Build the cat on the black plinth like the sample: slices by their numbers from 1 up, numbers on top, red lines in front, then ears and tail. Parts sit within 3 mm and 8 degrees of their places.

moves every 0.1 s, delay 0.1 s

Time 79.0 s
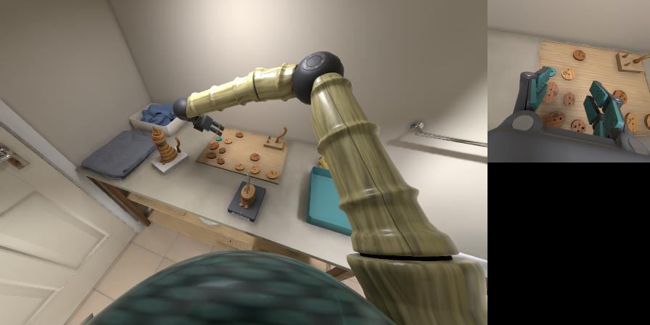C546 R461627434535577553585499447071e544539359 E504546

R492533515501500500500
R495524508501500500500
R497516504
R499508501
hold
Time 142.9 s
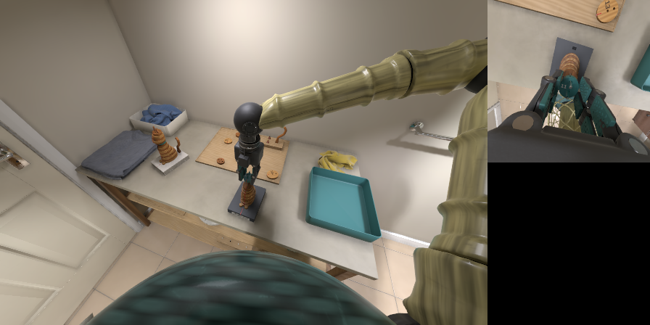C546 R505617347500600500592500461032e619520336 E504546

R500519499
R500513499
R500508500
hold
R500501500
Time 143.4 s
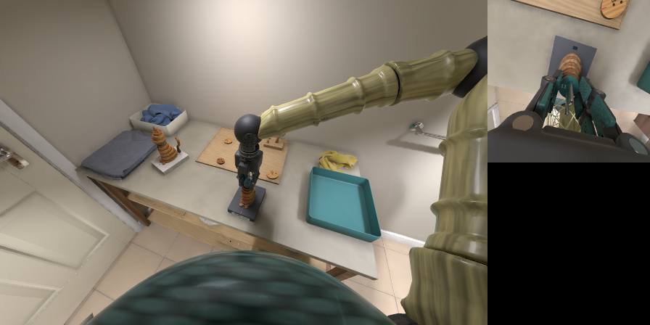C546 R505624347500600500592500461032e617524338 E504546

hold
hold
R500500500500500500529
hold
hold
hold
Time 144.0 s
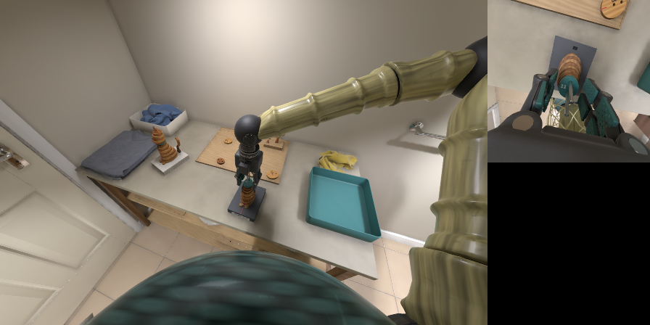C546 R505624347500600500592500461059e617524338 E504546

hold
hold
R499497500
R499492500
R500484500e504495495
R500474499e505491492
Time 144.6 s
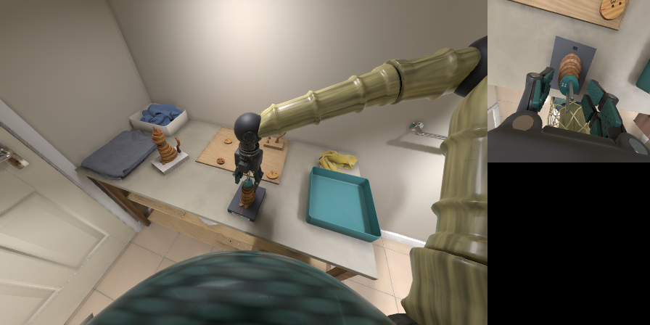C546 R505622347500600500592500461061e618523338 E504546

R500467500e505487490
R499464500500499500500
R498466510500494500500
R497468527500486500500
R496475541499481500500
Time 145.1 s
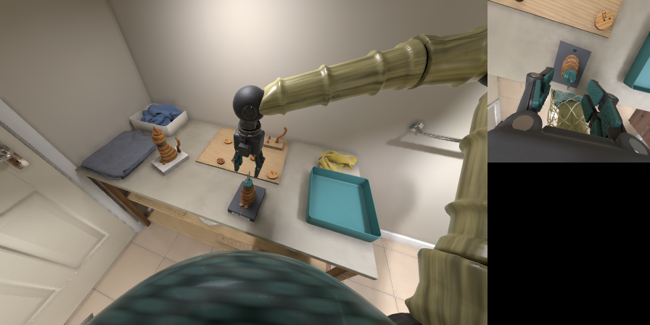C546 R505604350500600501595501467061e620517333 E504546

R495485549499480499500e492512512
R495493553500481499500
R495498554501481500500
R495501554501481500500
R494504554501482500500
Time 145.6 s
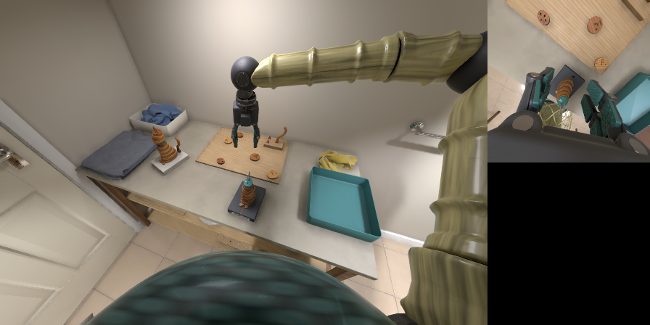C546 R502597377500600499600500504061e616522338 E504546

R494508554501483500500e481520519
R494510554501483500500
R495512553501483500500
R495514553501483500500
R494516553501484500500
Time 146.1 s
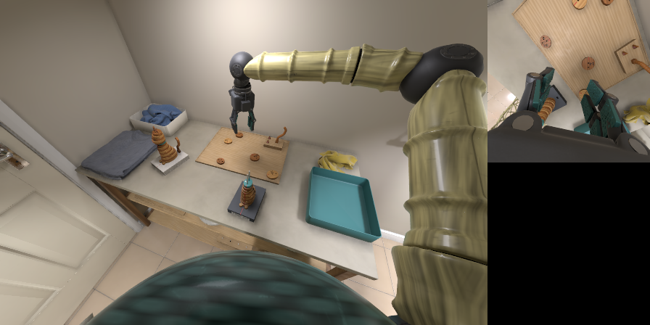C546 R499602406500600499593500536061e605532348 E504546

R494518552502484500500
R495521550502484500500
R495523549501485500500
R495525549501486500500
R495528547502486500500
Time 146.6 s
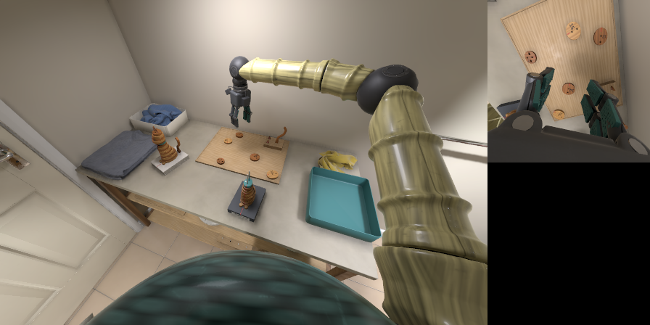C546 R496612434500600498579501561061e590543357 E504546

R495531545502486500500
R496534543502487500500
R496538540502489499500
R496541536502490499500
R496540530502491500500
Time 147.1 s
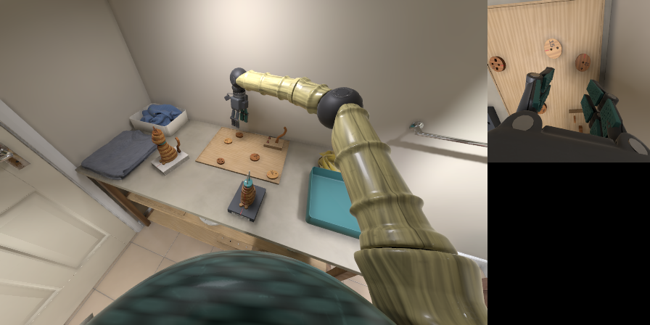C546 R494630457500600499562501578061e570559363 E504546

R497536523501494500500
R498529515501496499500
R498520508502497499500
R499511504
hold
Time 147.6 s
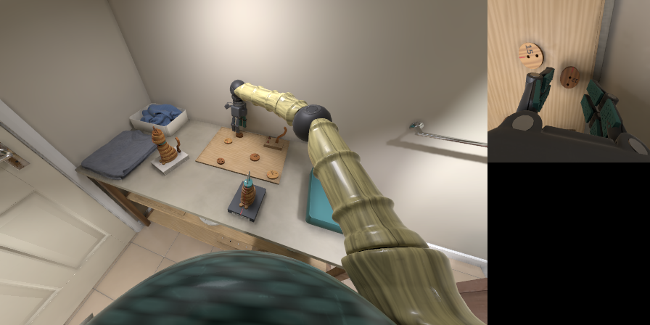C546 R492645466500600499555501584061e555572365 E504546

hold
R500501500
hold
R500500500
R500500500
R500504500
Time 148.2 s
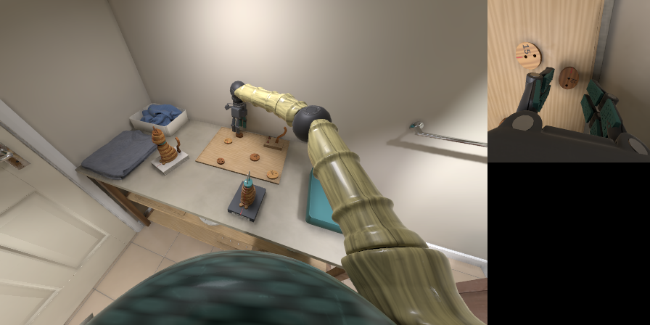C546 R493646467500600500555500584061e555573365 E504546

R500510500
R499518500
R499522500
R500519500
R500513500
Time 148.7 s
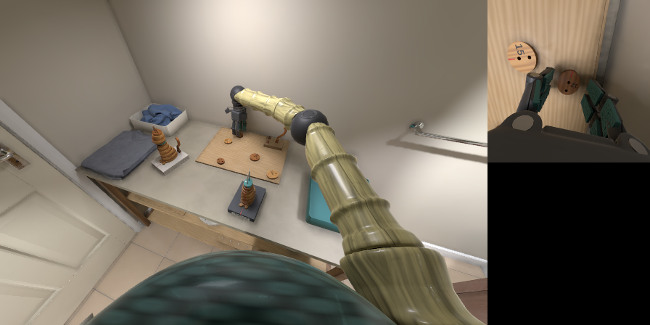C546 R492653467500600500555500584061e553577365 E504546

hold
R499501499
hold
hold
R500500500500500500460
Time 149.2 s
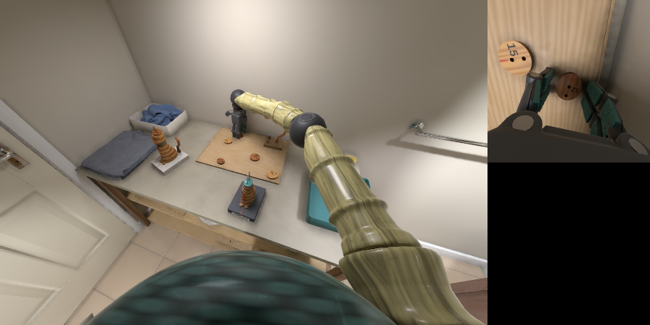C546 R492657467500600500555500584061e553579365 E504546

R500500500500500500460
R500499500500500500460
R500499500500500500460
R500499500500500500490
R499495500500500500490
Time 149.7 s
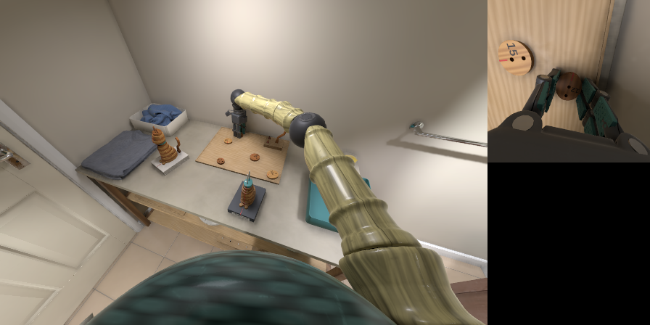C546 R493657467500600500555500584042e553579365 E504546

R500489500500500500490
R500478499500499500500
R500468498500497500500
R500458496500495500500
R501452493499493500500
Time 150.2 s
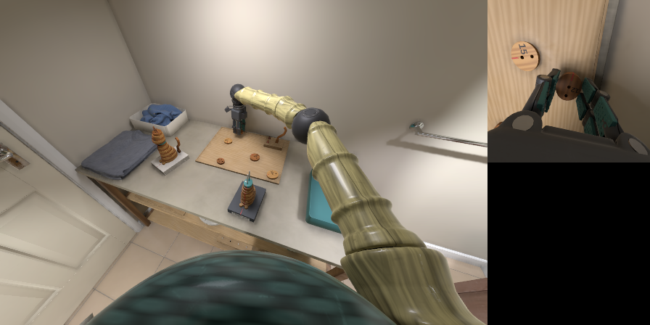C546 R492648466500600500553500585042e555574365 E504546

R501449487499490500500
R502450482499488500500
R503453476499486500500
R502456471499483500500
R503461465499481500500
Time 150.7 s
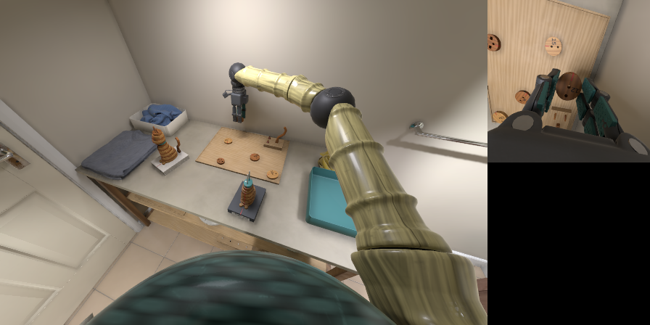C546 R493622459500600501535499594042e567557363 E504546

R504466460499480500500
R504471456499478501500
R504475454498477501500
R504480451498477500500e534490489
R504484449499477500500
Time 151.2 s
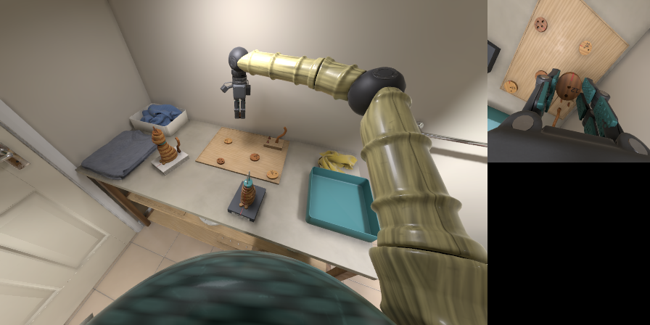C546 R495604437500600501497499600042e587544358 E504546

R505489448499477500500
R505492448498477500500
R504495447498478499500
R504498447498478499500
R504500447499478500500
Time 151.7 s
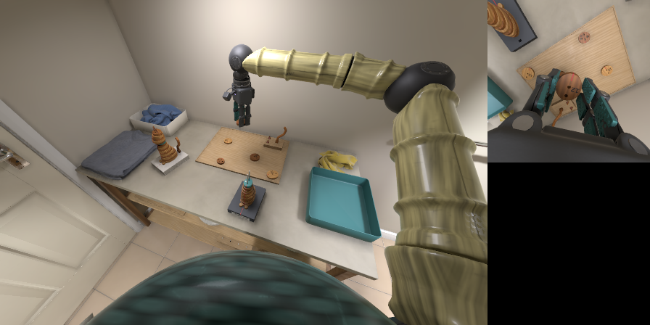C546 R498597409500600501456499590042e604540351 E504546

R504501447499479500500e524504490
R504503447498480500500
R504506447498481500500
R504507447499482500500
R504508447499483500500
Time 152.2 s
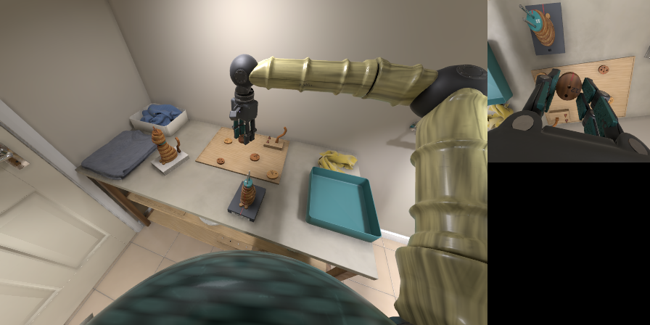C546 R501598380500600501425499566042e617540345 E504546

R505509448499484499500e513506494
R504511451499485499500
R503511457498488500500
R502508464498492500500
R502506475499495500500
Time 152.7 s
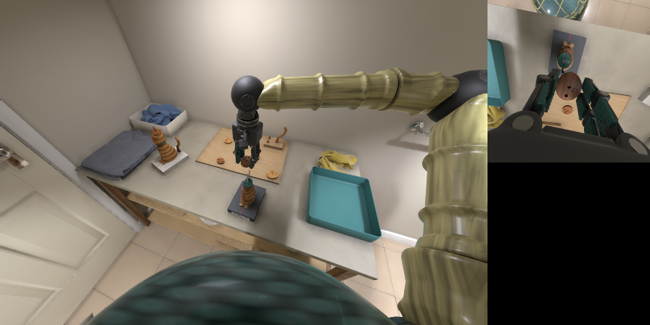C546 R504603353500600501410500543042e624541342 E504546

R501504485500497500500
hold
R500501498
R499501499499500500500
R499500500
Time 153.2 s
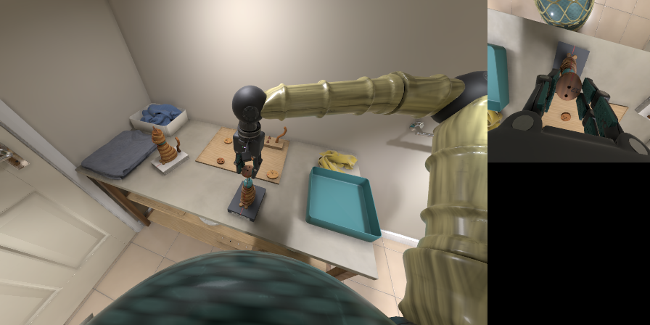C546 R505605346500600500407500538042e625541341 E504546

hold
hold
hold
R500501500
R500502500
R500503499
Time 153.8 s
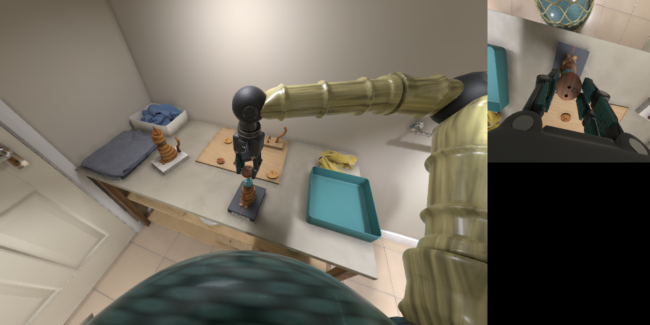C546 R505605346500600500407500538042e625542341 E504546

R500504499
R500505500
R499506500
R499506500e501506502
R500505500e500507502
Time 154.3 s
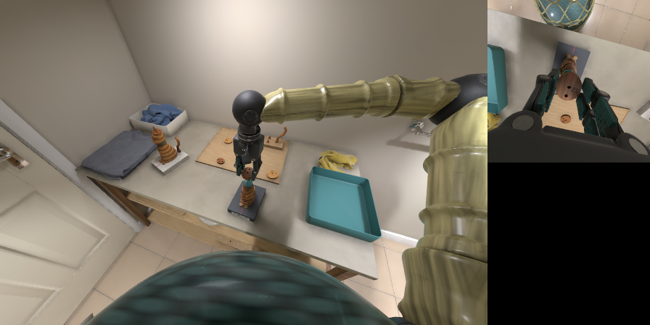C546 R505608346500600500407500538042e625543341 E504546

R500505500
R500506500
R500506499
R500505499
R500505500
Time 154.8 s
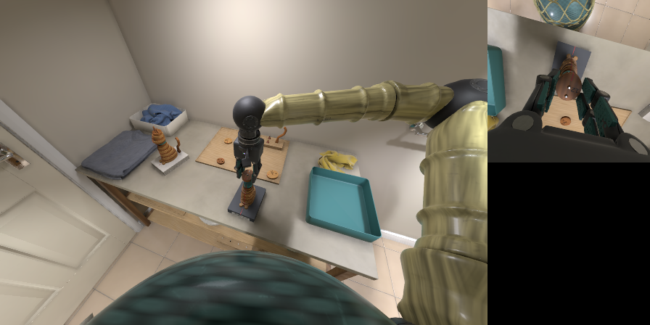C546 R505611346500600500407500538042e625546342 E504546

R500504500
hold
hold
R500504500
R500509500
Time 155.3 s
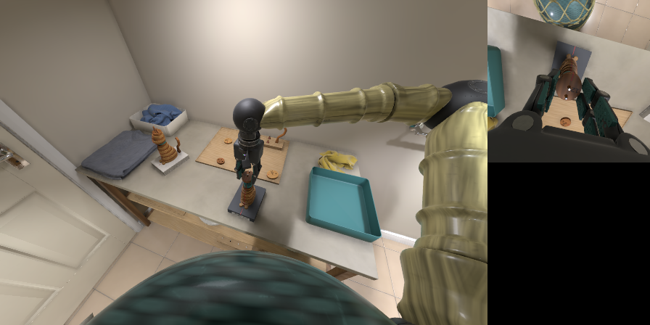C546 R505613346500600500407500538042e625546342 E504546

R500515500
R500518500
R500515499
R500510499
R500505500
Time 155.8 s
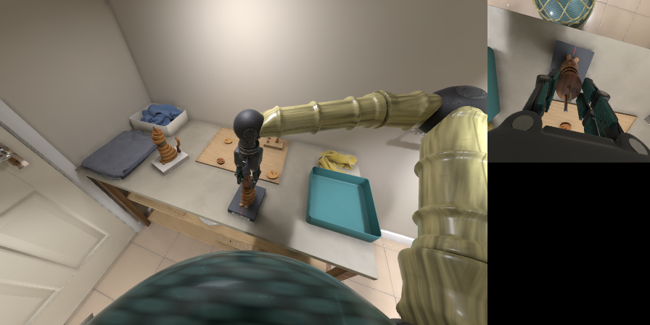C546 R505620346500600500407500538042e624550343 E504546

hold
hold
hold
R500500499500500500529
hold
hold
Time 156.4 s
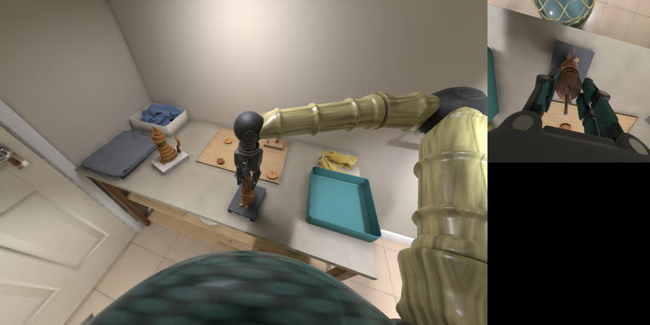C546 R505621346500600500407500538048e624551344 E504546

R499499500
hold
hold
R500497500
R500493500
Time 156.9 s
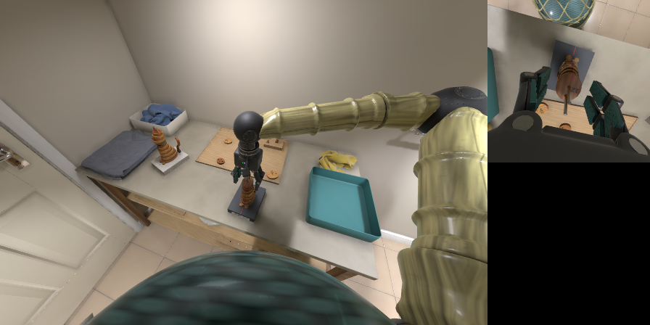C546 R505621346500600500407500538071e624550344 E504546

R500484500e501494498
R499475500e501489497
R501470502500502500500e501486495
R504469504500506500500
R511478512500513500500
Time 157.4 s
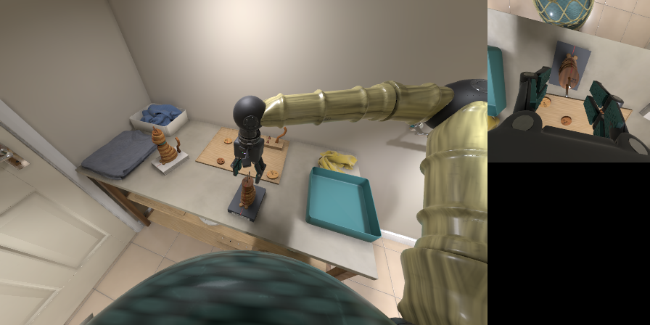C546 R505609346500600500408500540071e625546342 E504546

R519494523500521500500
R526511530500525500500
R529521534500526500500
R529526534500525500500e519516490
R528529532500524499500e515519493
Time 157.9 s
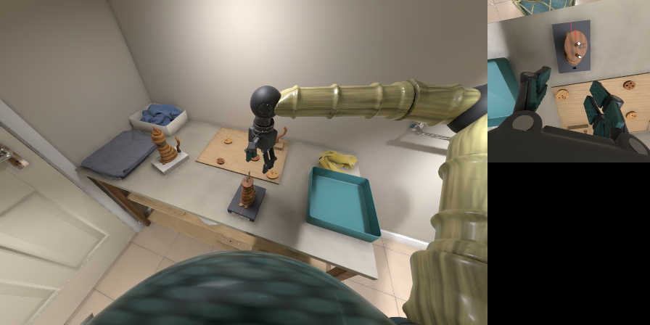C546 R517611361499600500432500574071e634545336 E504546

R527533532501523499500
R526535530501521500500
R525538527501519500500
R523540526501517500500
R518539522501514500500e505521499
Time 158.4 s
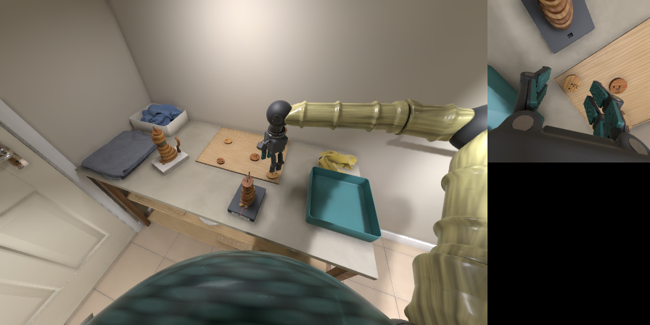C546 R531630377500600500467500594071e641555332 E504546

R513535516501511500500e502521501
R508528510501507500500
R504519505501503500500
R501510502
R500504501500501500500
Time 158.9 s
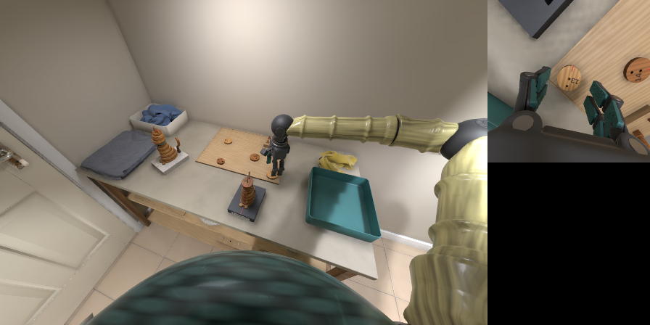C546 R537646384500600500481500598071e643564332 E504546

hold
hold
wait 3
R499499499
hold
R499499500
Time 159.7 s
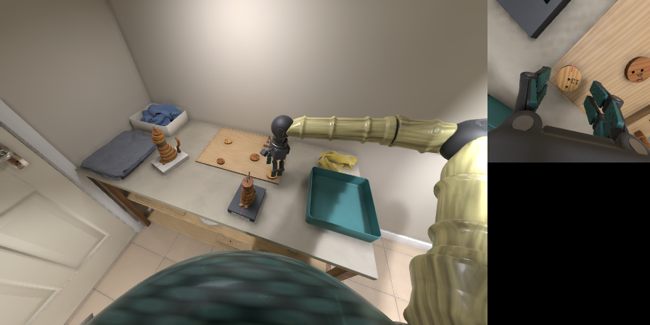C546 R537646384500600500482500598071e643564332 E504546

hold
hold
R500505500
R500510500
R499517500
R499522500
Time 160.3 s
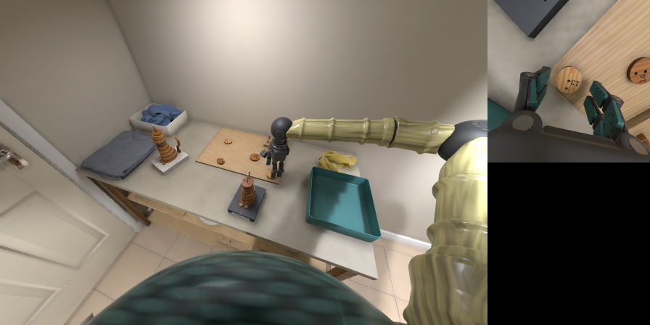C546 R537649384500600500482500598071e643565333 E504546

R500519499
R500513500
R500506500
hold
hold
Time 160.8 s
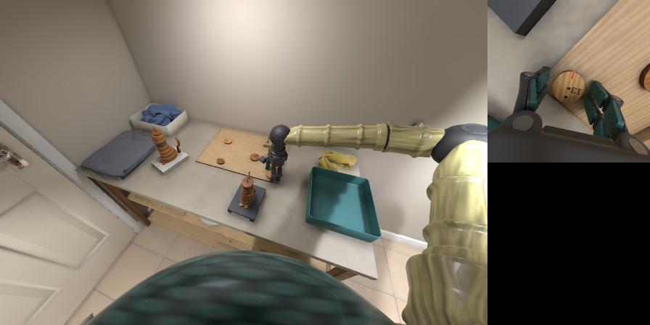C546 R537657384500600500482500598071e642569334 E504546

R500499500500500499460
R500500500500499499460
R499500500500500500460
R500500499500500500460
R500499500500500500490
R500495500500500500490
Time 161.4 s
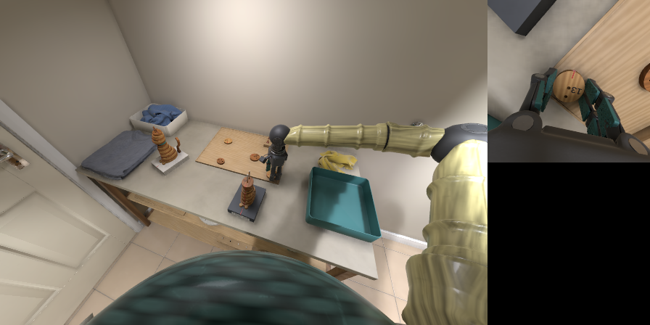C546 R537657384500600500482500598052e642568334 E504546

R499489500500500500490e501499499
R499479499
R499470499500499500500
R499459499500497500500
R497452498500495500500
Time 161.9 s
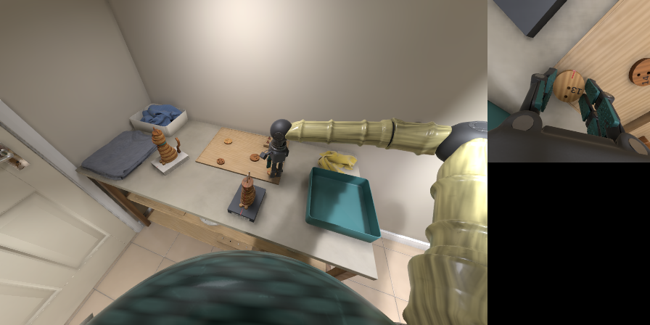C546 R537648384500600500481500598052e643565333 E504546

R496449496500494500500e501478495
R495449494499493500500e500481496
R493450492499491499500
R490450489500489499500
R485453484500485500500
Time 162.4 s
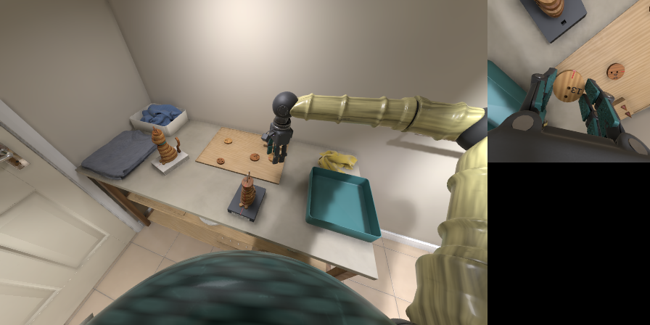C546 R535621381500600500469500595052e643552330 E504546

R481456480499482500500
R478464475499479500500e490485504
R474473470500476500500e487490507
R471484466499474500500
R469494465499474500500
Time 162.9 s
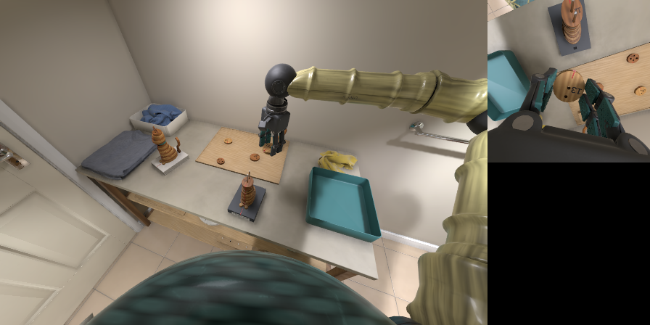C546 R525599369500600501437499578052e639542331 E504546

R467505464499476500500
R468512464500478500500
R473515469500482500500e481507516
R479515475499487501500
R486512484499492501500
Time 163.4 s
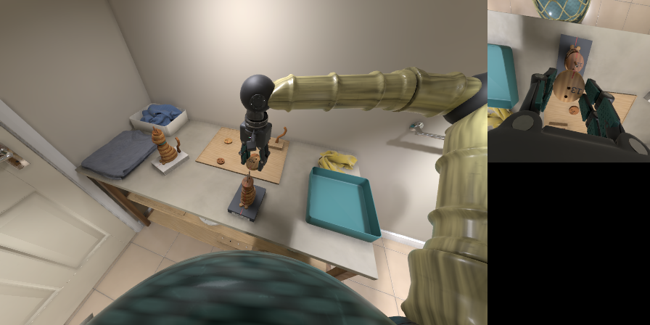C546 R509601350501600501411500545052e628541339 E504546

R492507491
R496504495500499500500
hold
hold
hold
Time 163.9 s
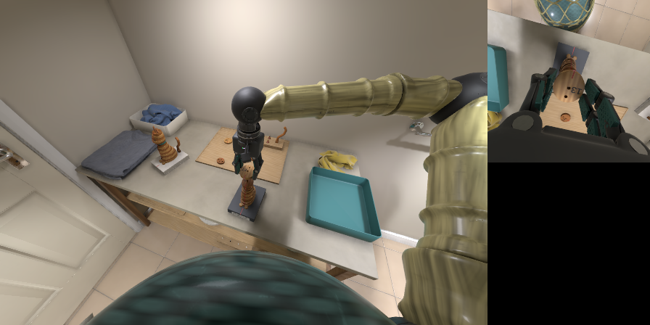C546 R504605345500600500407500538052e625542341 E504546

hold
R499500500
R499502500
R500504500
R500505500
R500505500
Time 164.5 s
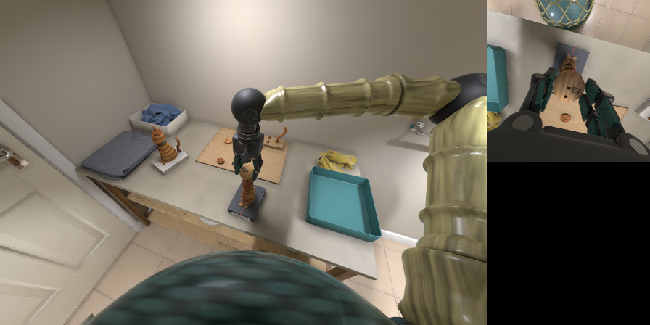C546 R504606345500600500407500538052e624543342 E504546

R499505500
R499505500
R500505500
R500506500
R500506500
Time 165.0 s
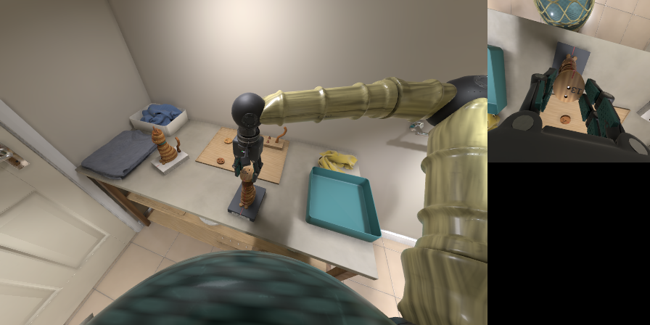C546 R504609345500600500407500538052e624544342 E504546

R499505500
R499505500
R500505500
R500506500
R500506500
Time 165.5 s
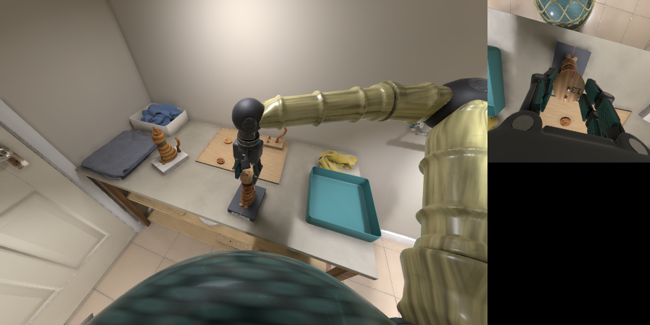C546 R504612345500600500407500538052e624545343 E504546

R500505500
R500505500
R499505499
R499506499
R500506500
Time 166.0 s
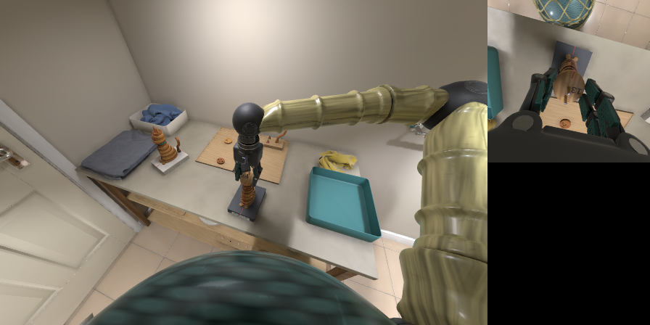C546 R504615345500600500407500538052e624547343 E504546

R500506500
R500505500
R500503500e500505501
hold
hold
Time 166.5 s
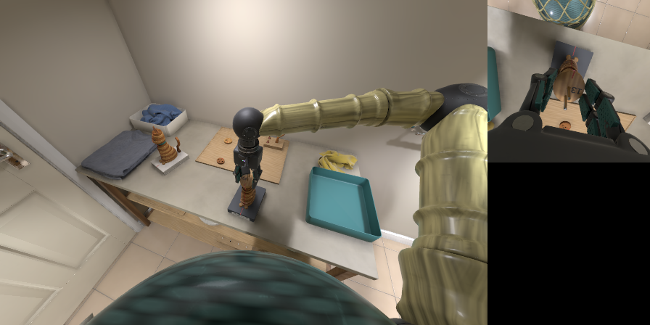C546 R504618345500600500407500538052e624549343 E504546

R499500499500500500521
hold
R500500500
hold
hold
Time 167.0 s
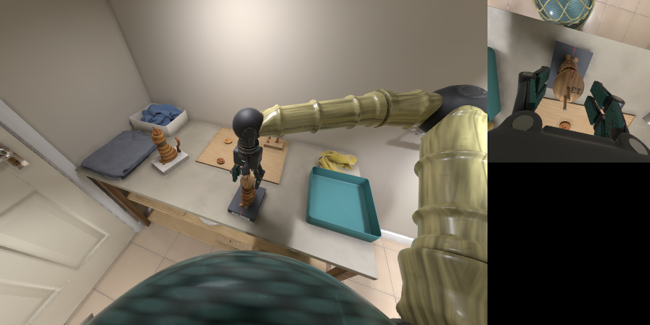C546 R504618345500600500407500538073e624549344 E504546

R499496500
R499491500
R500482500
R500474500
R500468504500505500500
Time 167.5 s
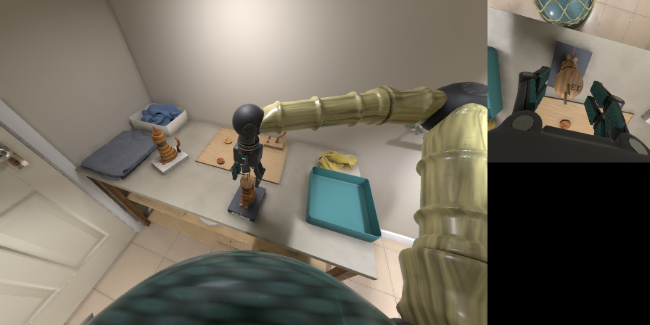C546 R504614345500600500407500538073e624547343 E504546

R501466511499512500500e501483494
R503472521499519500500e502488495
R505482530500524500500
R506492536500526500500
R506498539500526500500
